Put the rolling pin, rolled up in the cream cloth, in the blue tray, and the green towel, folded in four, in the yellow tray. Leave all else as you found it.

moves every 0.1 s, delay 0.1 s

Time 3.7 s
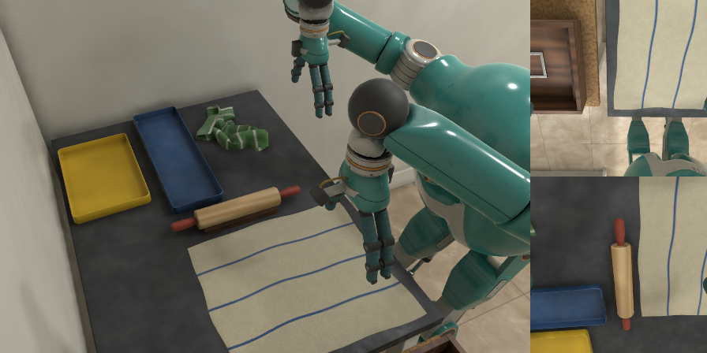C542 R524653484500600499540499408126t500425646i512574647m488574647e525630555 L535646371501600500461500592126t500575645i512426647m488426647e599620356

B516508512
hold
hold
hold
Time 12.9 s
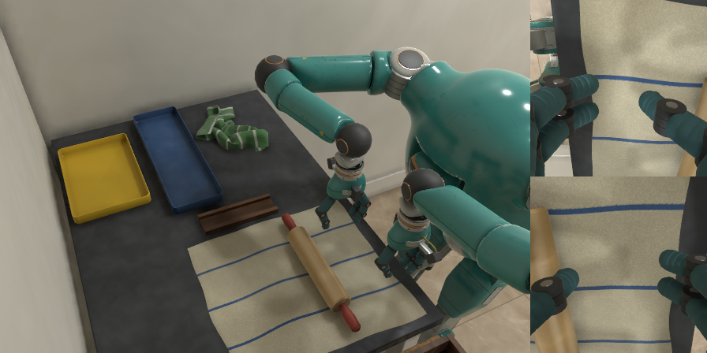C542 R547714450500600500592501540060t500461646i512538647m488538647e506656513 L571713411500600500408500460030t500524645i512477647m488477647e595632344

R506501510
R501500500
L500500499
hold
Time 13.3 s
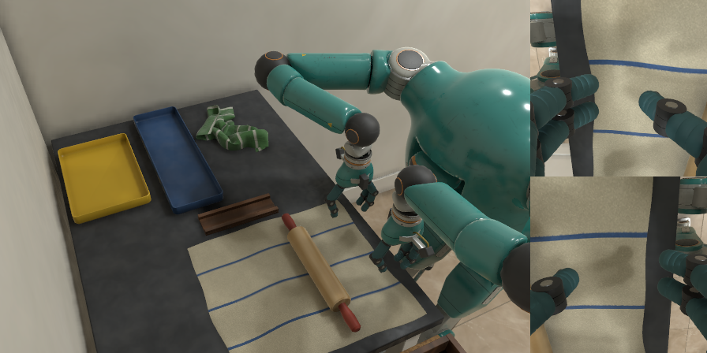C542 R552715457500600500592500540060t500461646i512538647m488538647e506656517 L570715415500600500408500460030t500524645i512477647m488477647e590633347

hold
R500507500t500508500i500491500m500491500 L500507500
R500513500t500512500i500488500m500488500 L500514500
R499515500t500512500i500487500m500487500 L500517500
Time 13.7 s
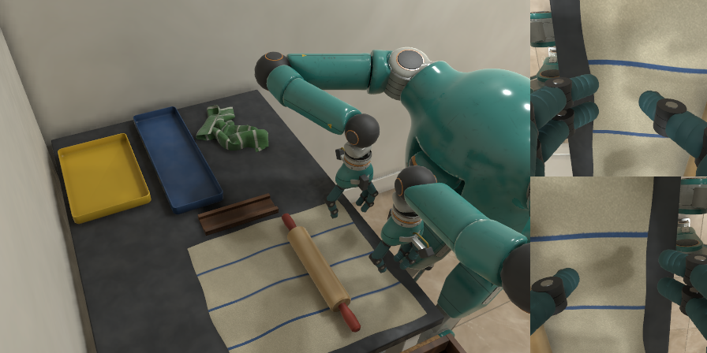C542 R552715457500600500592500540059t500461646i512538647m488538647e506657517 L570715415500600500408500460030t500524645i512477647m488477647e590634347

R499515500t500504499i500496499m500496499 L500516501e495507500
R500516500t500513496i500489497m500489497 L500517501
R500515500t500503499i500497499m500497499 L500517501
R500515500t500512497i500490498m500490498 L500517500
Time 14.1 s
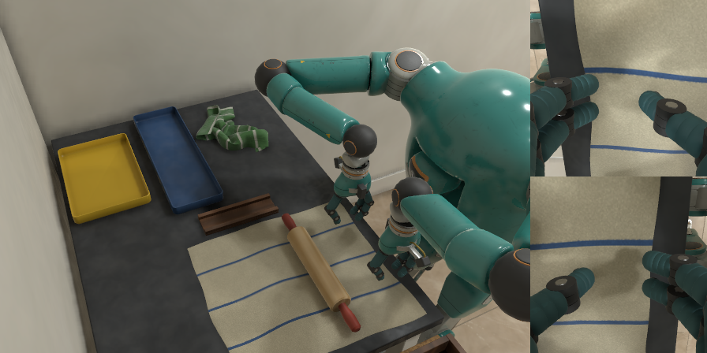C542 R551723457500600500592500540032t500475644i512524646m488524646e506662517 L570723415500600500408500460030t500524645i512477647m488477647e587638348

R500515500t500497502i500502501m500502501 L500516500
R500515500 L500515500
R500514500 L500514500
R500509500 L500509500
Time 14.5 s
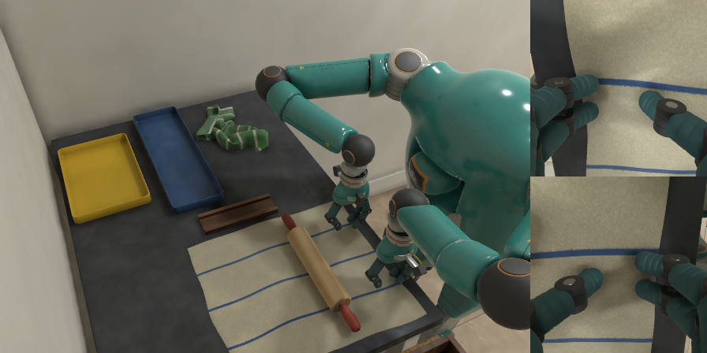C542 R551729457500600500592500540026t500478645i512521646m488521646e506666517 L570731415500600500408500460030t500524645i512477647m488477647e585644348

hold
Ri500501501m500501501
hold
Rt500503500i500498501m500498501 Lt500496500i500503500m500503500
R500503502t500504501i500496501m500497501 L500503501t500495500i500504500m500504500
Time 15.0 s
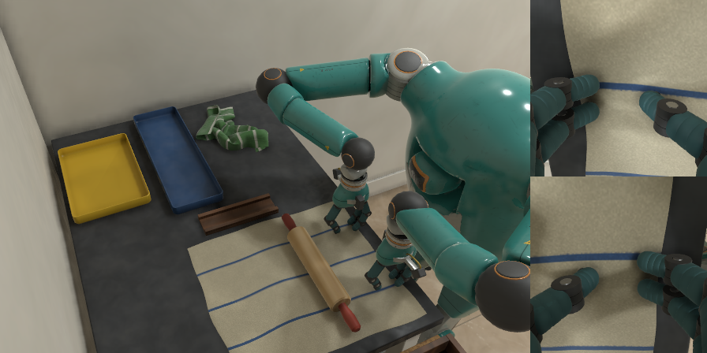C542 R551731457500600500592500540028t500476645i512522646m488522646e507668517 L570732415500600500408500461029t500524645i512478646m488478646e585645348

R500503502t500504500m500496500 L500503502
R501503502t500505500i500495500m500496500 L502503502t500495500i500504501m500504501
R501503502t500506500i500495500m500496500 Lt500495500i500503501m500503501
R502503502i500495500m500496500 L503503501t500495500i500503501m500504501
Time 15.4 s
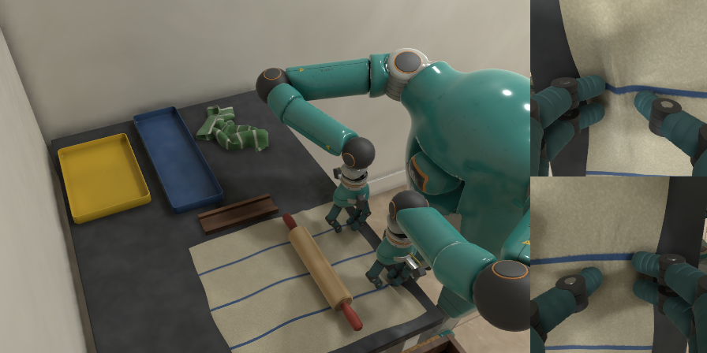C542 R552731457500600500592500540022t500479646i512518646m488518646e507668517 L570732416500600500408499460021t500521645i512482646m488482646e584645348

R502503502t500506499i500496500m500496500 L502503501t500495500i500504500m500504500
R502503502t500506499i500495500m500496500 L502502501t500495500i500504500m500504500
R502502502m500496501 L502502501t500495500i500504500m500504500
R502502502t500505500i500496500m500496500 L503502501t500495500i500504501m500504501
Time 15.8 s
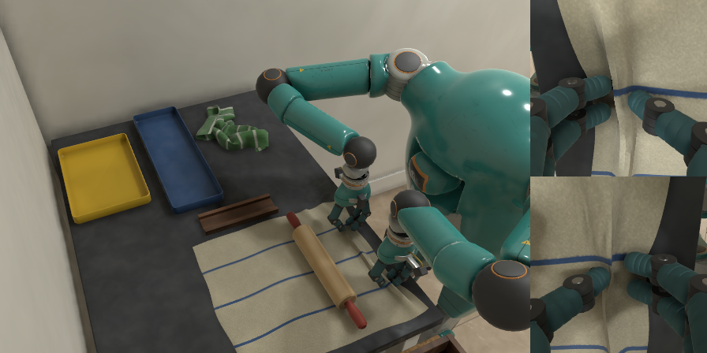C542 R553731458500600500592500540009t500486645i512512646m488513646e507668517 L571732416500600500408499460011t500515646i512487646m488487646e584645349

R502501502t500504500i500496500m500496500 L503502501t500495500i500504501m500504501
R502501502t500504500i500496500m500496500 L503501501t500494500i500504500m500505500
R502501502t500505500i500496500 Lt500494500i500505500m500505500
Rt500505500i500496500m500496500 Lt500493499i500506500m500506500
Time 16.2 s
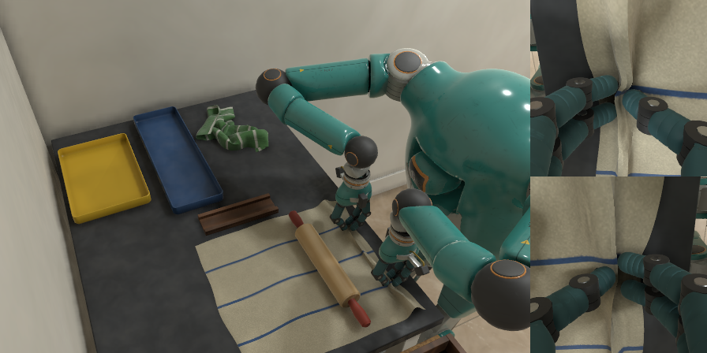C542 R553731459500600500592500540001t500489645i512507646m488508646e507668517 L572731417500600500408499460002t500511646i512492647m488493647e584645349

Rt500505500i500496500m500496500 L502502500t500498499i500505500m500506500
Rt500501499i500495500m500496500 L502502500i500506500m500506500
Rt500500499i500495500m500495500 Lt500494498i500503499m500503499
Rm500494500 Lt500489496i500505497m500505497
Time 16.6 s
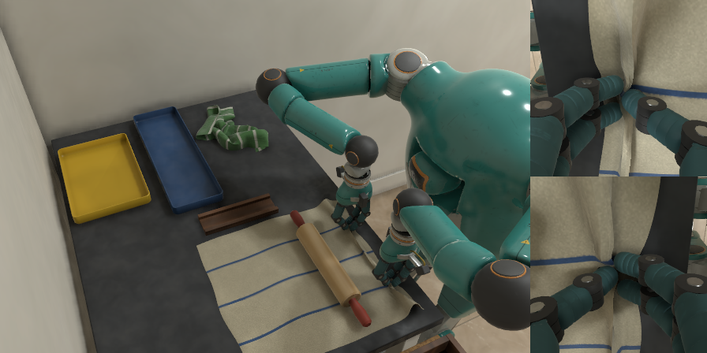C542 R554731459500600500592500540000t500490646i512504647m488506647e507668517 L572731417500600500408500461000t500511647i512496647m488497648e584645349

Rt500504499i500498499m500498499 Lt500484494i500508496m500508496
Rt500509497i500495498m500496498 Lt500485493i500508496m500509495
R499502500t500513495i500492496m500494496
Rt500513494i500491495m500492496
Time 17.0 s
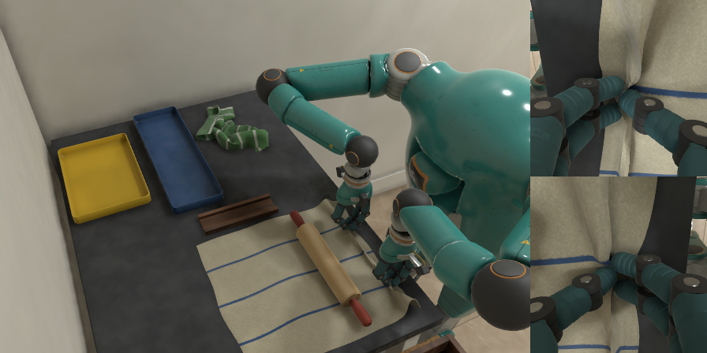C542 R554731459500600500592500540000t500491646i512503647m488504647e507668517 L572731417500600500408499461000t500509646i512496647m488496647e584645349

hold
hold
Ri500495498
hold
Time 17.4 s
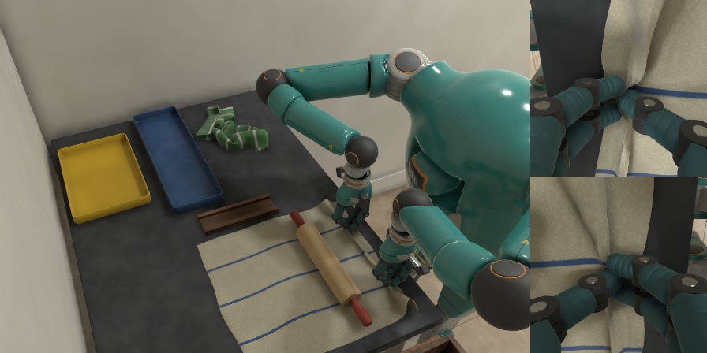C542 R554731459500600500592500540000t500496644i512499645m488501645e507668517 L572732417500600500408499461000t500509646i512496646m488496647e584645349

hold
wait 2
R497490498t500507497m500496498 L498491498t500487494m500509496e503489500
R493479496t500506497i500496498m500497498 L494480495t500488495i500507497m500508497
R485474492t500505498m500498499 L486474492t500490496i500506498m500507497
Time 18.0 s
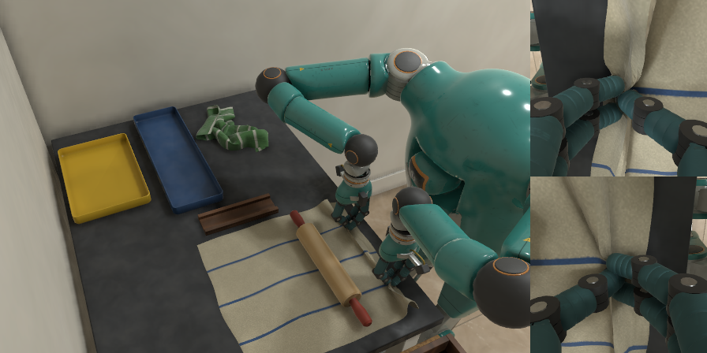C542 R553728458500600500592500540000t500496644i512499645m488501645e506667517 L571729416500600500408500460000t500508646i512496646m488496647e584644349

R477475489t500504498i500497498 L480474490t500491496i500505498
R470475487t500504499i500497499 L473474489m500506497
R466477486t500503499m500498499 L469477487
R464483485t500502499i500500499m500499499 L466483486t500492497
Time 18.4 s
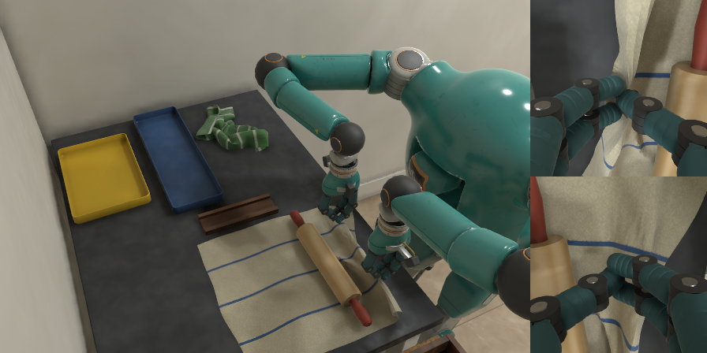C542 R542717453500600500592500540000t500496644i512500646m488501645e506658519 L562718412500600500408500460000t500508646i512496647m488496647e589636347

R462490484t500501499i500501499m500499500e500491500 L463489484e500496501
R463498484t500499500i500502500m500501500 L463496484i500504498m500506498e496499503
R465503485t500500499 L465503486
R470510488t500500499 L471510488
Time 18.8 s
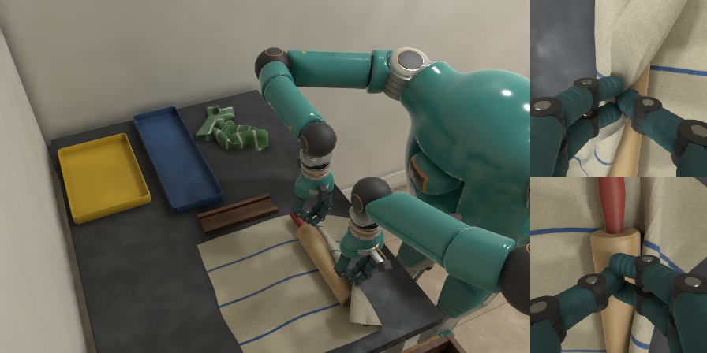C542 R526713446501600500592499540000t500495644i512501645m488502645e506655519 L546714405500600500408500460000t500508646i512496647m488495647e589634347

R475514490t500500501 L476514490
R483518492t500500501 L482518492
R489517494 L488518495
R494511498i500501500 L494511498
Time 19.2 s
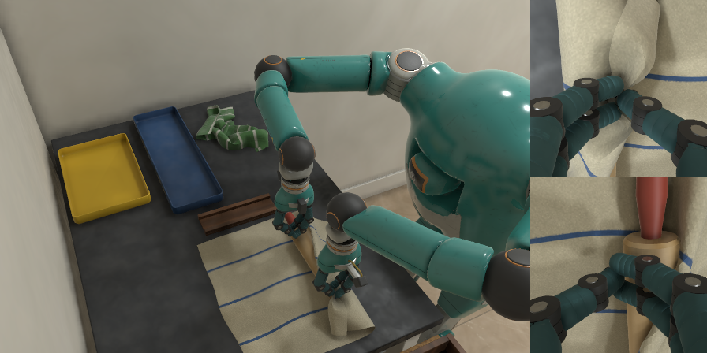C542 R517719442501600500592499540000t500496644i512502645m488502645e506659517 L537720401501600500408500460000t500508646i512495647m488495647e586639349

R498504500
Rt500499499i500501500
hold
Rt500498500i500501501
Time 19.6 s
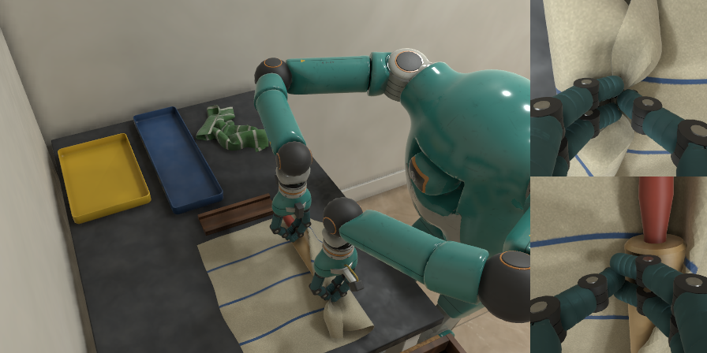C542 R516721442500600500592500540000t500495643i512502645m488502645e506660517 L536722400500600500408500460000t500508646i512495647m488496647e585641349

Ri500502501m500501501 Lt500493497m500505498
R499500499t500495501i500506501m500505501 L500501500t500498498i500500499m500500499
R497500499t500487502i500514502m500513502 L498501499t500506499i500491500m500492499
R497500498t500484501i500518501m500517501 L498501499t500512499i500486500m500486499
R497499498i500515501m500514501 L498500499t500512500i500486500m500485500
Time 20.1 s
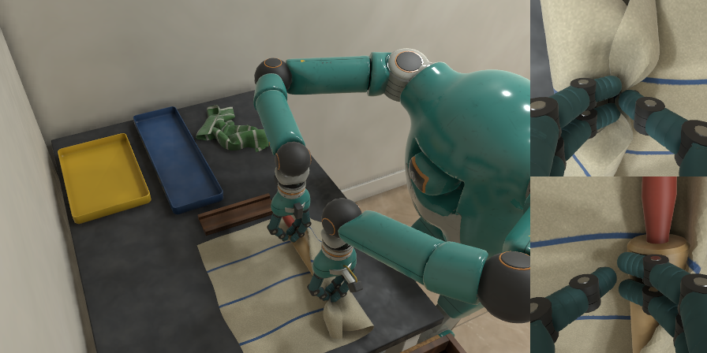C542 R515721442500600500592500540000t500490645i512507646m488507646e506660516 L535722400500600500408500460000t500509645i512494646m488494646e584641349

R498496499t500494500i500511500m500509500 L498497499i500487501m500487501
R498492499m500506500 L498492500i500490501m500490501
R501484501i500503500m500502500e501488500 L502483501m500492501
R508479504i500499500m500499500 L508478503i500500501m500499500
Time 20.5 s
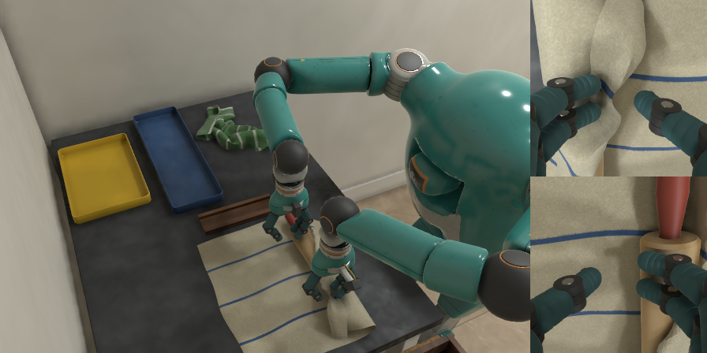C542 R514719441500600500592500540027t500478645i512522646m488521647e506660516 L534719400500600500408500460025t500521645i512478646m488478646e584641349

R523483510t500501500i500498500 L523484509i500503500m500503500
R537494516i500497500 L537494515
R544497518 L544497519
R543499518 L543499518e508492496
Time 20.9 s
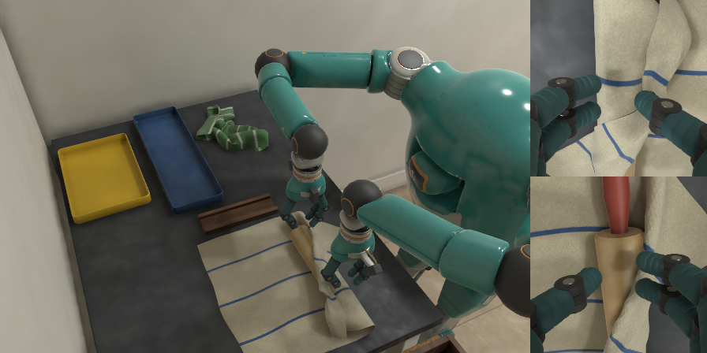C542 R526713446500600500592500540024t500479645i512520646m488520647e506655519 L546714405500600500408500460024t500521645i512479647m488479646e588636348

R526500512 L527500511i500501500m500501500e504494498
R509500504 Le501498499
L500501500
hold
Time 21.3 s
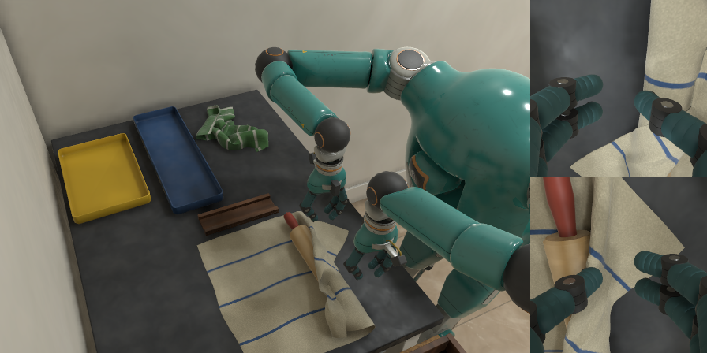C542 R535713450500600500592500540024t500479645i512520646m488520647e506655520 L555714409500600500408499460023t500521645i512480647m488480646e591634347

R501502500t500497500i500503500m500503500
R507511501
R513522502499500501500i500503500
R516527503499501502500e500512494
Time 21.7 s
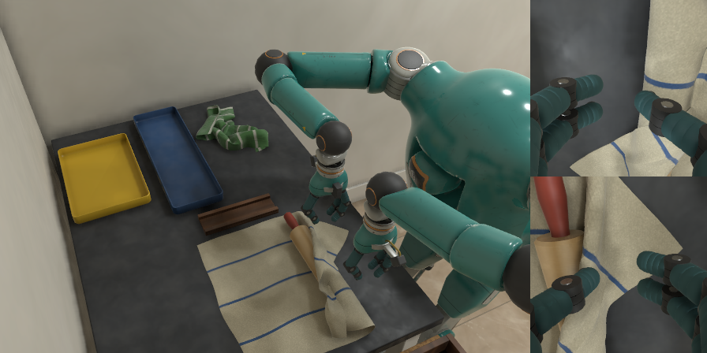C542 R537716451500600500592500540028t500477645i512522646m488522647e506656519 L555714409500600500408500460023t500521645i512480647m488481646e590634347

R516526503499501502500
R513523502
R509521502
R505518501500500501500
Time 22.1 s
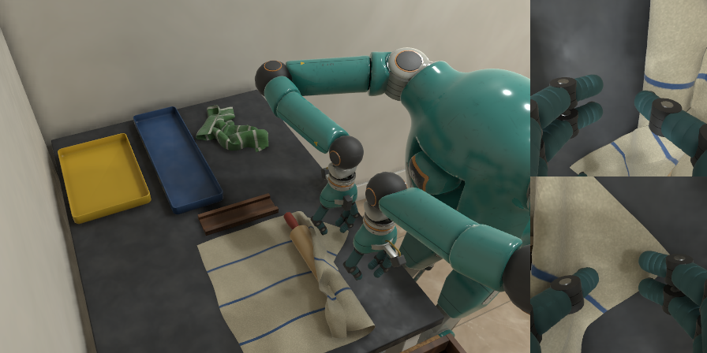C542 R543727452497600499592503539030t500476645i512523646m488523647e506662517 L555714409500600500408500460023t500521645i512480647m488481646e590634347

R502514501
R501507500
R500505500
R499504500m500502501
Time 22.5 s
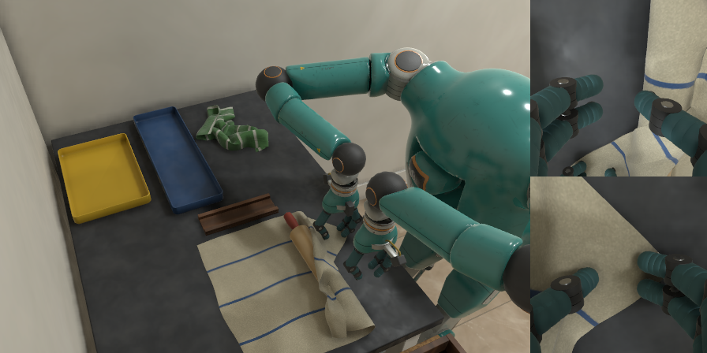C542 R544731452497600499592504539028t500476645i512522646m488521646e506666516 L555714409500600500408500460023t500521645i512480647m488481646e590634347

hold
Rt500503500i500499501m500499501 L500500500
R499503501t500504500i500498501m500498501
Ri500497501m500497501
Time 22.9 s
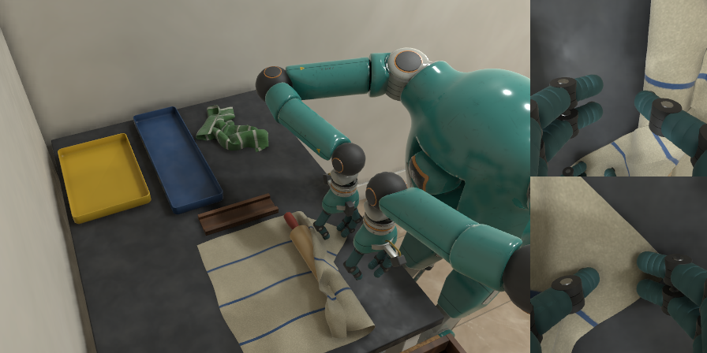C542 R544731452497600499592503539026t500478645i512521646m488521646e506666516 L555714409500600500408500460023t500521645i512480647m488481646e590634347

R499503501t500504501i500497501m500497501
Rt500504501i500497501m500497501
R499503501t500504500i500496501m500497501
Rt500506500i500496501m500496501
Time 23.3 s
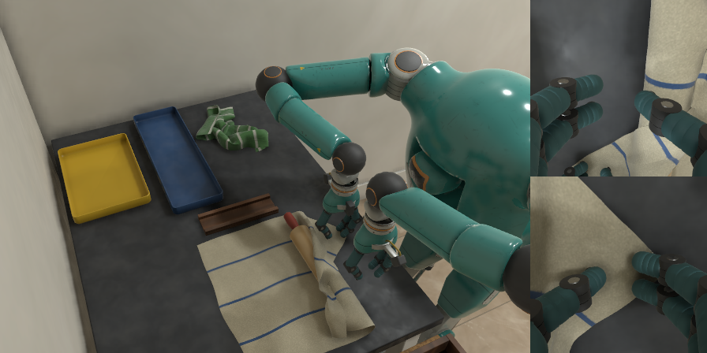C542 R545731452497600499592503539019t500482646i512518646m488517646e506666516 L555714409500600500408500460023t500521645i512480647m488481646e590634347

R499503501t500506500i500496501m500496501
Rt500505500i500496500m500496500
R499502501t500506500i500495500m500496500
Rt500506499i500496500m500496500
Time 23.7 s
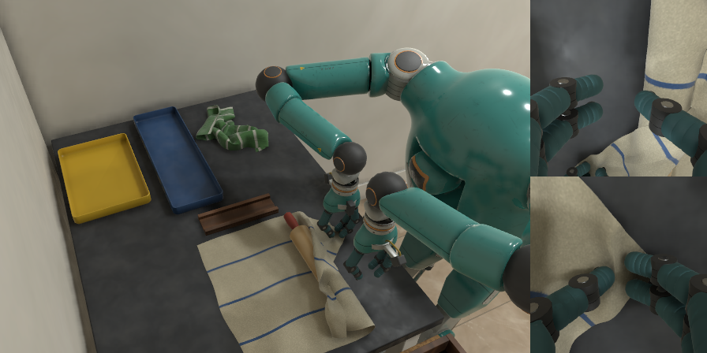C542 R545731452497600499592503539007t500488646i512513646m488512646e506666516 L555714409500600500408500460023t500521645i512480647m488481646e590634347

R500501501t500506500i500496501m500496501
Rt500505500i500496501m500496501
Rt500505500i500496500m500496500
Ri500495500m500495500
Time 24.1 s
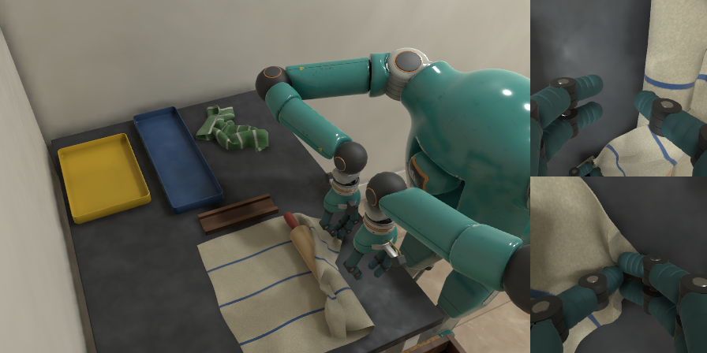C542 R545731453497600499592504539000t500495646i512507647m488508647e506666516 L555714409500600500408500460023t500521645i512480647m488481646e590634347

Ri500494500m500494500
Rt500501499
R499501500t500505498i500497499m500497499
R497493500500501499500t500510496i500494497m500494497
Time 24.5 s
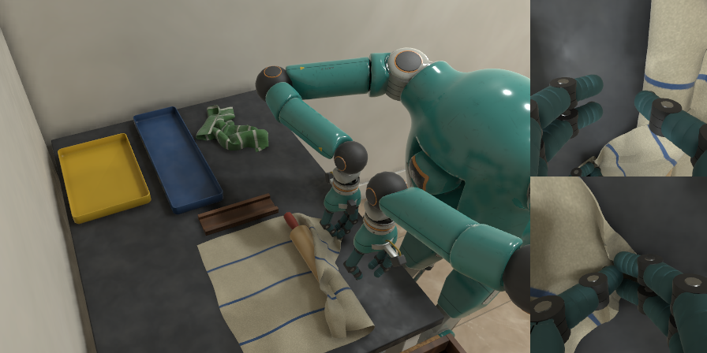C542 R545730453497600499592504539000t500494647i512505648m488504648e506666516 L555714409500600500408500460023t500521645i512480647m488481646e590634347

R495482500500502499500t500514493i500491495m500492495
R492473500501503498500m500492496
R490471501501504497500t500510495
R492481500
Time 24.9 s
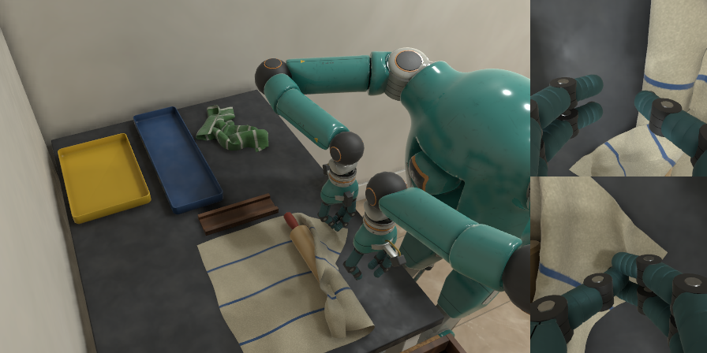C542 R543722453499600499593501536000t500499645i512503647m488504646e506661518 L555714409500600500408500460023t500521645i512480647m488481646e590634347

R498493500
Rt500496500i500501500m500501500
R500500500
Rt500497500
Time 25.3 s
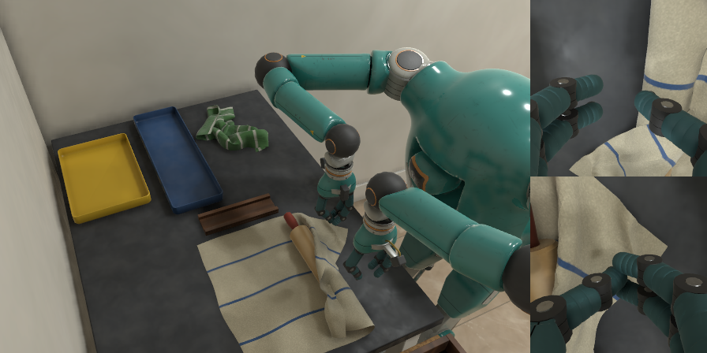C542 R542719453500600500594500534000t500497645i512504647m488504647e506658519 L555714409500600500408500460023t500521645i512480647m488481646e590634347

R500500500500501500500t500501500i500498500m500498500
Ri500498499m500498499
hold
Rt500500499i500500499m500499500
Rt500500499
Rt500501500i500499500m500499500
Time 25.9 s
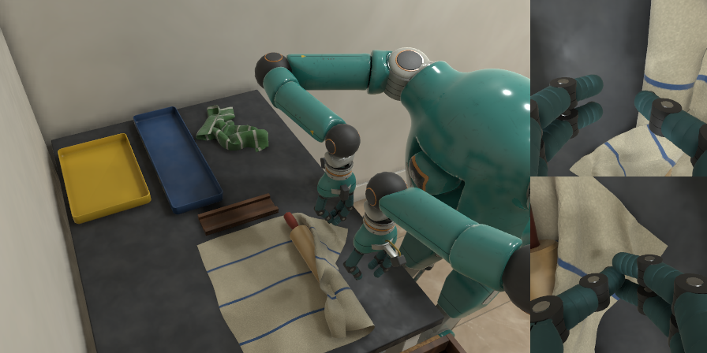C542 R542719453500600500594500534000t500496645i512504646m488504646e506658519 L555714409500600500408500460023t500521645i512480647m488481646e590634347

Rt500502500i500498500m500498499
Rm500499499
Rt500501500i500499500
Rt500499500m500500499
Rt500499500
Rt500500499m500499500
Rt500501499i500499499
hold
Rt500502499i500499499m500498499
hold
hold
Ri500498499
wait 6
R500504500t500501500i500499500m500500499
R501508501501499500500t500493501i500507501m500507501
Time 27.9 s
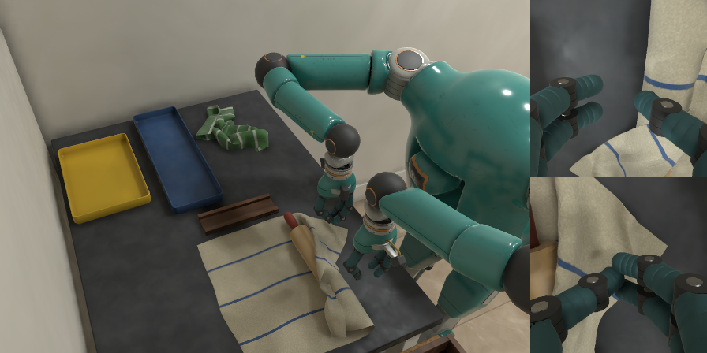C542 R542719453500600500594500534000t500496645i512503646m488503646e506658519 L555714409500600500408500460023t500521645i512480647m488481646e590634347

R501509501t500483501i500517501m500517501
R501509501t500481501i500516500m500517501
R501509501t500484500i500516500m500516500
R502509501500499499500
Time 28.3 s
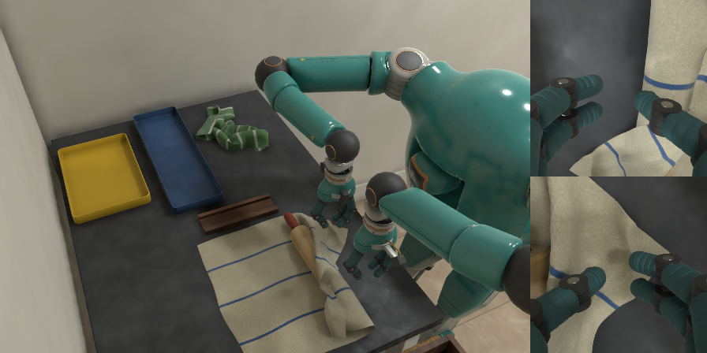C542 R542723453500600501594500534022t500479646i512518647m488519647e506661519 L555714409500600500408500460023t500521645i512480647m488481646e590634347

R502508500
R501508500
R501510501
R501511501
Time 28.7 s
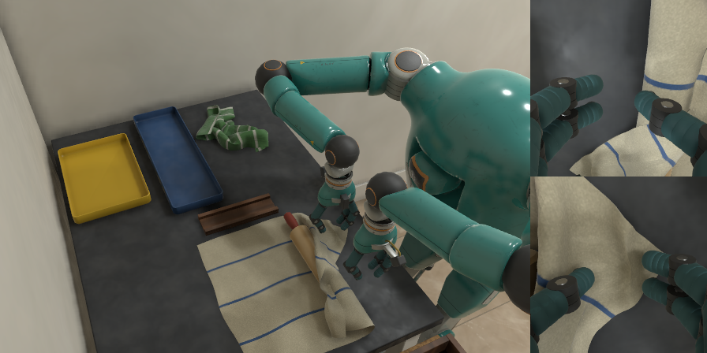C542 R543726453501600501594499535036t500473646i512525647m488526647e506663519 L555714409500600500408500460023t500521645i512480647m488481646e590634347

R501513500
R500513500
R500509500
hold
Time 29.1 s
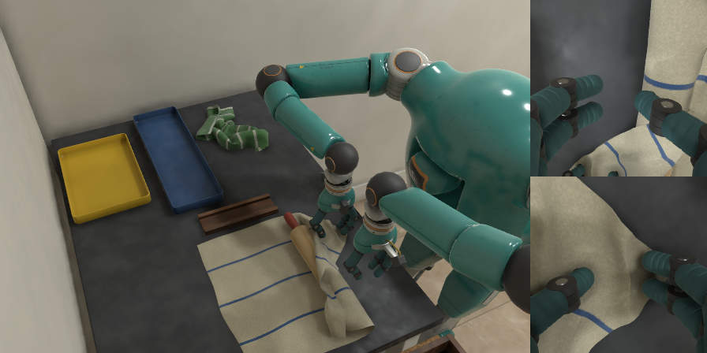C542 R543731454501600500594499535036t500473645i512525647m488526646e506666519 L555713409500600500408500460023t500521645i512480647m488481646e590634347

Ri500501500
R499505500500500500500
hold
Rt500504500i500497500m500497500
R499504501i500496500m500496500
R499504502t500505500
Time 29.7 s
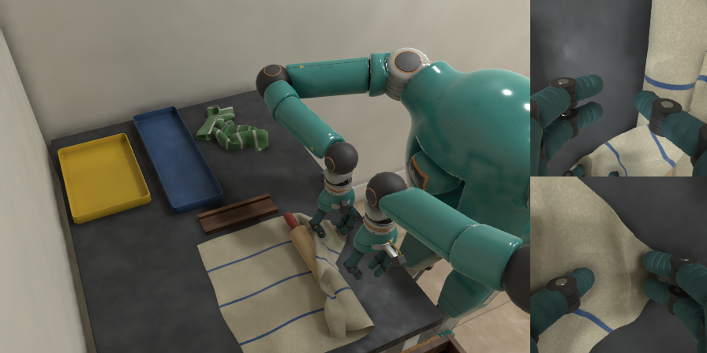C542 R543731454501600500594499535036t500473645i512526646m488526646e507666519 L555714409500600500408500460023t500521645i512480647m488481646e590634347

Rt500505500i500496500m500496500
R500504502t500505500i500496501m500496501
R500504502t500505500
Rt500506500i500496501m500496501
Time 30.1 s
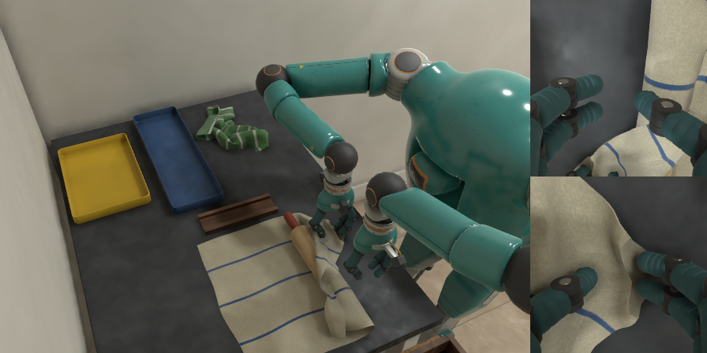C542 R542731453501600500594500535029t500475646i512521646m488521646e506666520 L555714409500600500408500460023t500521645i512480647m488481646e590634347

Rt500506500i500495500m500496500
R499504501t500506500i500495500m500495500
Rt500506499i500495500m500495500
Rt500506499i500495500m500496500
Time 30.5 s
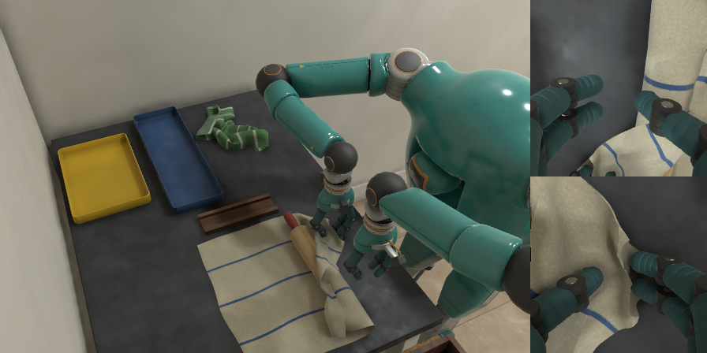C542 R542731454501600500594499535020t500480646i512517646m488518646e507666520 L555714409500600500408500460023t500521645i512480647m488481646e590634347

Rt500506499i500495500m500496500
R500503502i500496500m500496500
Rt500505500i500496501m500496501
Rt500505500i500496500m500496500
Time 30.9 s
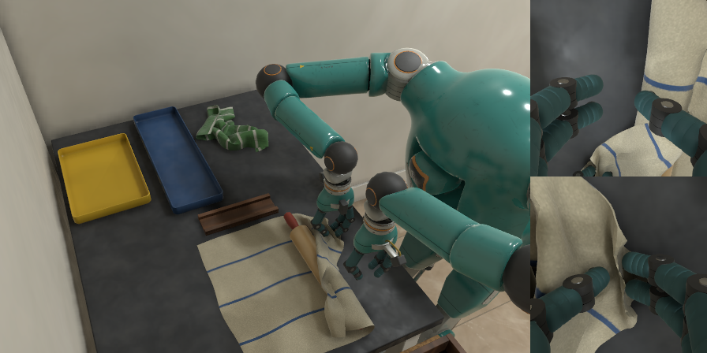C542 R542731454501600500594499535010t500484645i512511646m488512646e507666520 L555714409500600500408500460023t500521645i512480647m488481646e590634347

Rt500505500i500496500m500496500
Rt500505500i500496500m500496500
Rt500505500i500496501m500496501
Rt500505500i500496501m500496501
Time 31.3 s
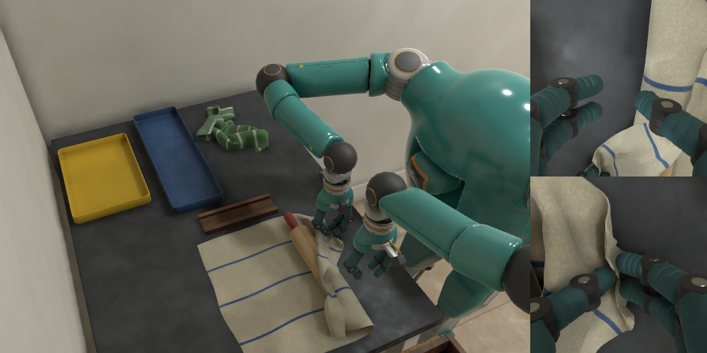C542 R542731454501600500594499535000t500489646i512506646m488507646e507666520 L555714409500600500408500460023t500521645i512480647m488481646e590634347

R501504501t500506499i500495500m500495500
Rt500508499m500495500
Rt500507497i500496498m500496498
Rt500511495i500492496m500493496
Rt500515493i500488495m500489495
Rt500516493
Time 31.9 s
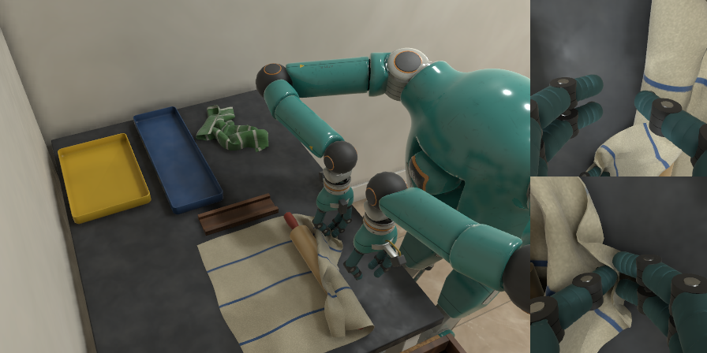C542 R542731454500600500594500535000t500490647i512503647m488504647e507666520 L555714409500600500408500460023t500521645i512480647m488481646e590634347

hold
Ri500489495
hold
R500500500t500515494i500490496m500490496
R499490498500502500500t500514494m500491496
R494480496500504500500i500491496
R488474496500506501500t500513494
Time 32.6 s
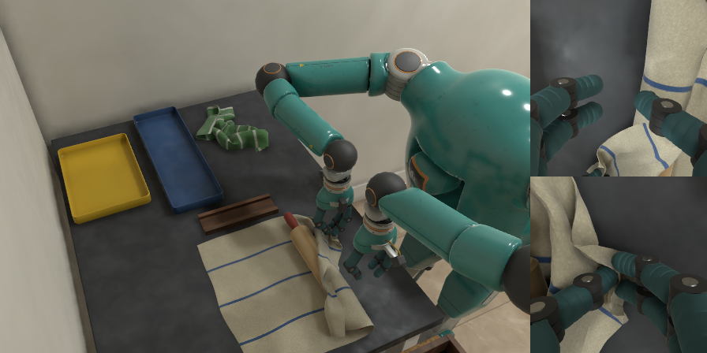C542 R541728453500600500594500533000t500490647i512503648m488504647e506665520 L555714409500600500408500460023t500521645i512480647m488481646e590634347

R481472498500509501500
R473472499500513500500t500512495m500492497e500479512
R467475501500515500500
R464483502500516500500
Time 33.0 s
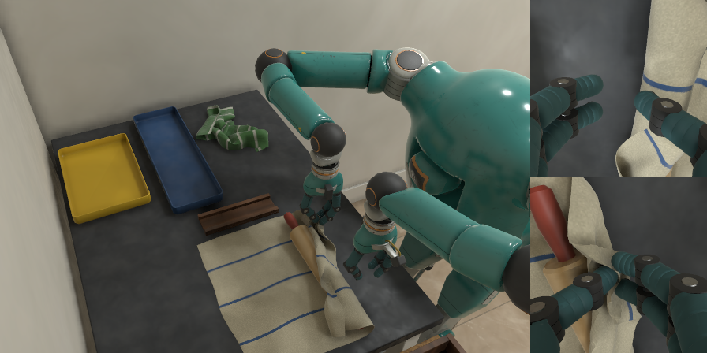C542 R532716452500600500598500518000t500490647i512503648m488504647e506657522 L555714409500600500408500460023t500521645i512480647m488481646e590634347

R463492504500516500500m500492496
R463500506501515500500
R466507507501514500500
R474513505500511500500
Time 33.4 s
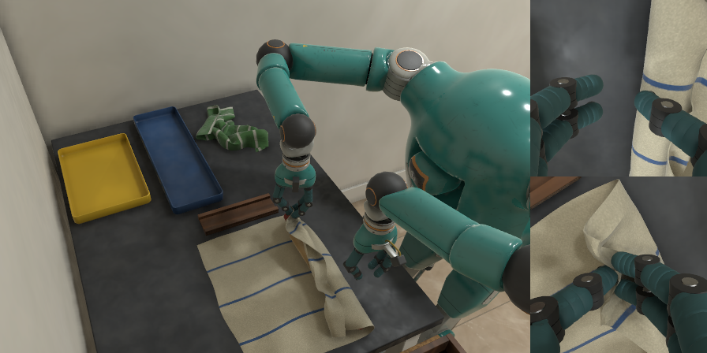C542 R518712454500600500600500498000t500490647i512503648m488503647e507654528 L555714409500600500408500460023t500521645i512480647m488481646e590634347

R481517503500508501500
R486519503500507501500
R491516502500505501500
R496509501
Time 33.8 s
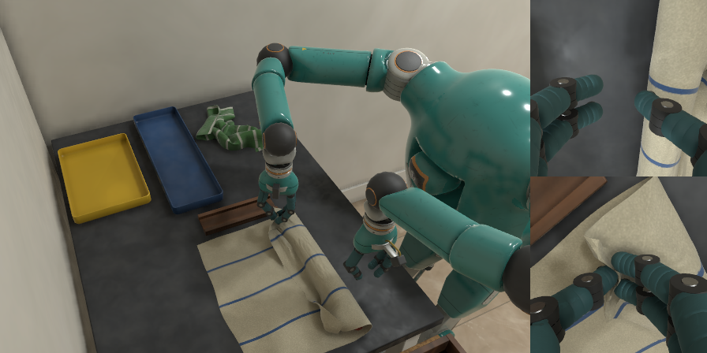C542 R508720455500600500598500482000t500490647i512503648m488503647e507658530 L555714409500600500408500460023t500521645i512480647m488481646e590634347

hold
hold
hold
R498501500i500492496
R495501501t500508496i500496497m500497498
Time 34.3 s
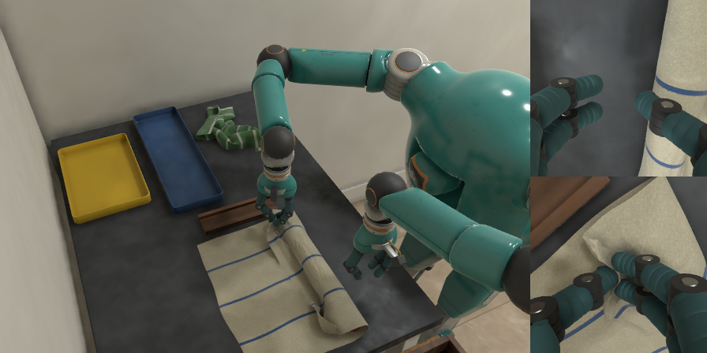C542 R508721455500600500598500482000t500490647i512503648m488503647e507659530 L555714409500600500408500460023t500521645i512480647m488481646e590634347

R494502501t500498498i500506499m500506499
R494502501t500490498i500514499m500514499
R495500501t500488500i500516500m500515500
R495496501500499500500t500491500i500512500
